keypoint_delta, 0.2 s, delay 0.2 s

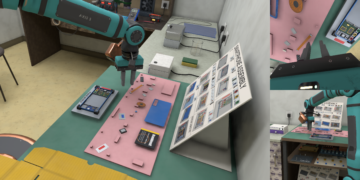R 8 475 773, 0 100 0, -94 -1 -34, 30. Camera 523, 5 55 83, 100 -9 0

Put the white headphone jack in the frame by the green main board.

R611500547477500528525500473
